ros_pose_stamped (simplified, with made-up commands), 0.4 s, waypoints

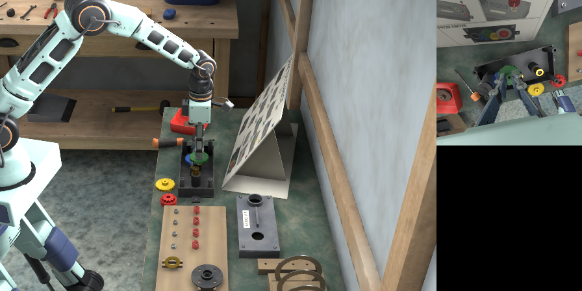R 463 323 77, -1 -1 -100, 22 -98 0, 15. Base. Camera 799 -1054 1051, -16 81 -56, 98 22 3
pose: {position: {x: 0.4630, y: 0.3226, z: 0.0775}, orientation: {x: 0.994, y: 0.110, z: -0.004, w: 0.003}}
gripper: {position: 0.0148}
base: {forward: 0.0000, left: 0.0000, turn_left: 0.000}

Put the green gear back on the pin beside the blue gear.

pose: {position: {x: 0.4630, y: 0.3226, z: 0.0664}, orientation: {x: 0.994, y: 0.110, z: -0.004, w: 0.003}}
gripper: {position: 0.0001}
base: {forward: -0.0001, left: 0.0001, turn_left: 0.000}
